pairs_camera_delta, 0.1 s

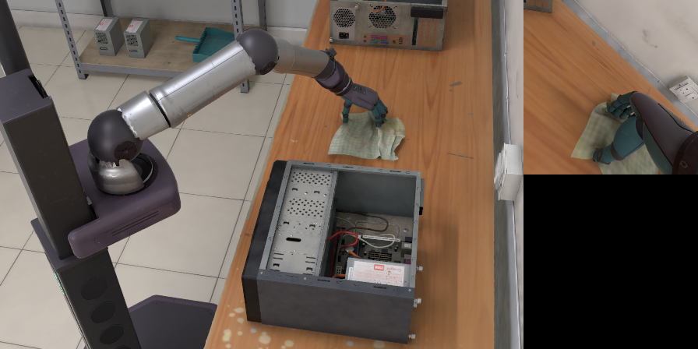R 290 -160 1930, 11 69 72, 99 -4 -12, 74, tips 15 -5 124, 21 84 125, 4 84 125, -12 84 122, -27 86 109. Camera 1252, -7 -72 -69

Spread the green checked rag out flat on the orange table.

position x=+5 y=+2 z=+1 rotation rx=-0.2 ry=-0.3 rz=+0.3 grip=-12 thumb thumb_x=+0 thumb_y=+11 thumb_z=+2 index index_x=+0 index_y=-5 index_z=+0 middle middle_x=+0 middle_y=-2 middle_z=+0 ring ring_x=+0 ring_y=-6 ring_z=+0 little little_x=+0 little_y=-6 little_z=+0
